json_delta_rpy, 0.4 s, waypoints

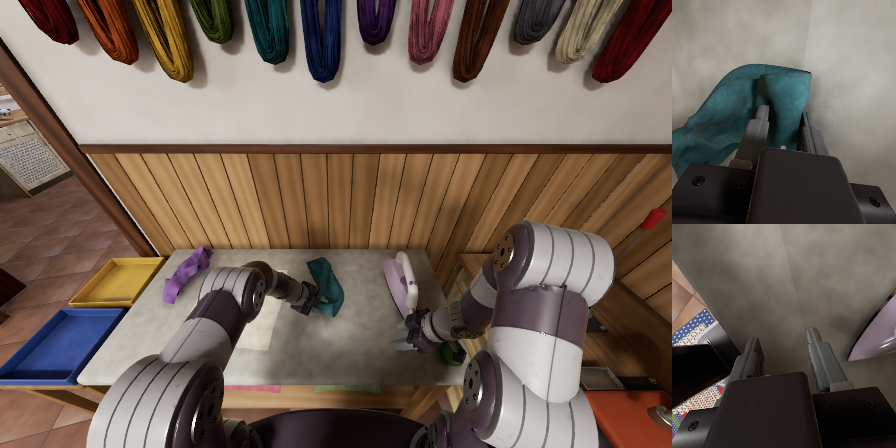R 347 -182 964, 23 45 -86, 89 -46 -1, 50. L 489 56 886, 22 -49 -84, -80 41 -44, 33. Base. Camera 47 1 1627, 77 0 -63, 0 -100 0

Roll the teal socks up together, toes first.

{"right": {"position": {"x": 1.2, "y": -0.6, "z": -0.5}, "rotation": {"roll": 0.0, "pitch": 0.1, "yaw": 0.0}}, "left": {"position": {"x": 5.0, "y": -2.2, "z": 0.2}, "rotation": {"roll": -1.9, "pitch": -3.4, "yaw": -0.6}, "grip": 0.30}, "base": {"forward": -0.1, "left": -0.1, "turn_left": 0.0}}
